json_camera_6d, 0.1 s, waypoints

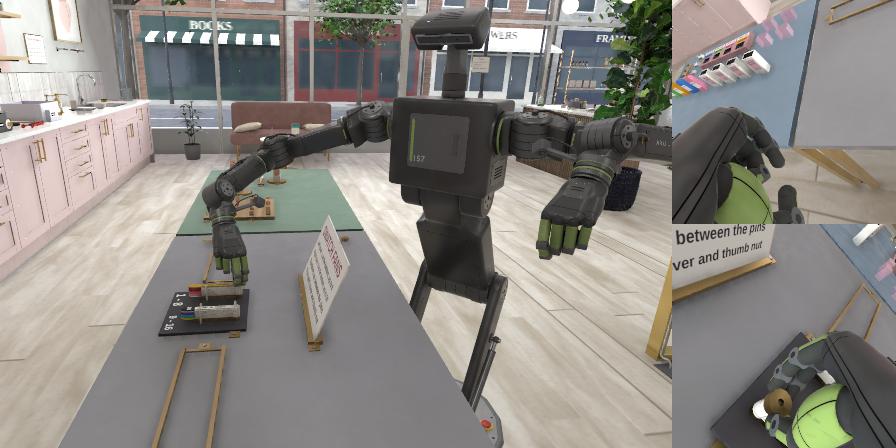R -248 137 1147, -2 95 32, 41 30 -86, 16, tips 14 32 124, 25 63 125, 6 62 125, -10 41 57, -22 42 51. L 365 59 766, -2 95 31, 74 -20 65, 8, tips 17 -30 107, 18 -64 108, 7 -43 74, -10 -40 66, -22 -39 60. Base. Camera 561, 2 -95 -32
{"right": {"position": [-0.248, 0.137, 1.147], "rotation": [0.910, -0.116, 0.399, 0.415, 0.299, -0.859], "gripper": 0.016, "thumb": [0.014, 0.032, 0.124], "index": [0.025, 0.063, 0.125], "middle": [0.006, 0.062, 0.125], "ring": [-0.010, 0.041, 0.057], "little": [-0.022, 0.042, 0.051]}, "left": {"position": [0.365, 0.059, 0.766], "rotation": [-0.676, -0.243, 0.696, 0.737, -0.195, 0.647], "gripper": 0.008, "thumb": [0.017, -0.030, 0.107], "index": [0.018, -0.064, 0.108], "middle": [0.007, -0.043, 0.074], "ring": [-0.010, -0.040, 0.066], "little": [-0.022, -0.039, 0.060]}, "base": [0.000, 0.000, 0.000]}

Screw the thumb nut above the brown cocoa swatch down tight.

{"right": {"position": [-0.247, 0.137, 1.146], "rotation": [0.966, -0.064, 0.251, 0.259, 0.310, -0.915], "gripper": 0.001, "thumb": [0.020, 0.065, 0.108], "index": [0.021, 0.044, 0.117], "middle": [0.005, 0.046, 0.117], "ring": [-0.010, 0.041, 0.057], "little": [-0.021, 0.041, 0.051]}, "left": {"position": [0.365, 0.060, 0.766], "rotation": [-0.676, -0.244, 0.695, 0.737, -0.196, 0.647], "gripper": 0.008, "thumb": [0.017, -0.030, 0.107], "index": [0.018, -0.064, 0.108], "middle": [0.007, -0.044, 0.073], "ring": [-0.010, -0.040, 0.066], "little": [-0.021, -0.040, 0.059]}, "base": [0.000, 0.000, -0.001]}
